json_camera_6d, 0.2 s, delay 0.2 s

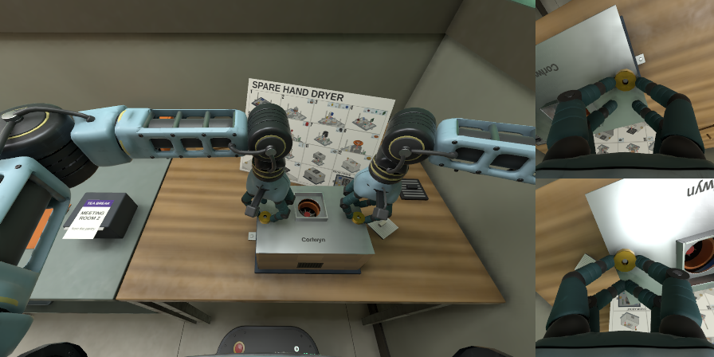R 216 74 499, -1 64 77, -96 -23 17, 21, tips 19 -18 130, 19 19 131, -19 5 126, -19 -4 126. L 1 70 495, 0 64 77, -93 -28 23, 24, tips 19 21 130, 19 -19 129, -19 -19 129, -19 19 130. Base. Camera 1393, 0 -63 -77
{"right": {"position": [0.216, 0.074, 0.499], "rotation": [-0.289, 0.737, -0.611, -0.957, -0.231, 0.175], "gripper": 0.021, "thumb": [0.019, -0.018, 0.130], "index": [0.019, 0.019, 0.131], "middle": [-0.019, 0.005, 0.126], "ring": [-0.019, -0.004, 0.126]}, "left": {"position": [0.001, 0.070, 0.495], "rotation": [-0.367, 0.717, -0.592, -0.930, -0.284, 0.232], "gripper": 0.024, "thumb": [0.019, 0.021, 0.130], "index": [0.019, -0.019, 0.129], "middle": [-0.019, -0.019, 0.129], "ring": [-0.019, 0.019, 0.130]}, "base": [0.000, 0.000, 0.000]}

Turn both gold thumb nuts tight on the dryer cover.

{"right": {"position": [0.217, 0.074, 0.499], "rotation": [-0.285, 0.739, -0.611, -0.958, -0.226, 0.174], "gripper": 0.005, "thumb": [0.019, 0.011, 0.115], "index": [0.019, -0.025, 0.100], "middle": [-0.019, -0.023, 0.105], "ring": [-0.019, 0.023, 0.106]}, "left": {"position": [0.002, 0.073, 0.499], "rotation": [-0.367, 0.718, -0.592, -0.930, -0.284, 0.232], "gripper": 0.037, "thumb": [0.019, 0.026, 0.131], "index": [0.019, -0.026, 0.131], "middle": [-0.019, -0.026, 0.131], "ring": [-0.019, 0.026, 0.131]}, "base": [0.000, 0.000, 0.000]}
